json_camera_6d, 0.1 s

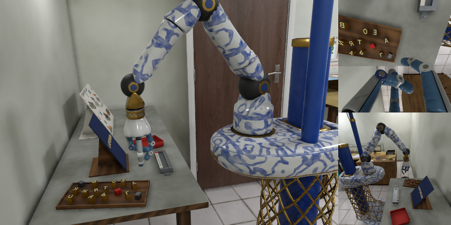R -98 157 869, 6 96 28, 94 4 -33, 36, tips 0 28 103, 22 12 147, -22 12 147. Base. Camera 523, -5 -96 -27
{"arm": {"position": [-0.098, 0.157, 0.869], "rotation": [0.331, -0.288, 0.899, 0.941, 0.038, -0.335], "gripper": 0.036, "thumb": [0.000, 0.028, 0.103], "index": [0.022, 0.012, 0.147], "middle": [-0.022, 0.012, 0.147]}, "base": [0.000, 0.000, 0.000]}

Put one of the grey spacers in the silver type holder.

{"arm": {"position": [-0.094, 0.193, 0.862], "rotation": [0.276, -0.282, 0.919, 0.960, 0.028, -0.280], "gripper": 0.036, "thumb": [0.000, 0.029, 0.102], "index": [0.022, 0.013, 0.147], "middle": [-0.022, 0.013, 0.147]}, "base": [0.000, 0.000, 0.000]}
